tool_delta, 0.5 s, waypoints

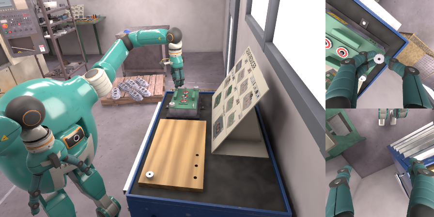R -303 460 388, 0 100 0, 60 0 80, 126, tips 0 -75 146, 12 74 147, -12 74 147. L 32 482 1014, 0 100 0, -35 0 94, 16, tips 0 17 145, 12 -16 146, -12 -15 146. Base. Camera 1534, -4 52 85, 100 8 0

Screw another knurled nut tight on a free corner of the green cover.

R500500500i500500500m500500500 L500500511500500500485t500489496i500508497m500507497
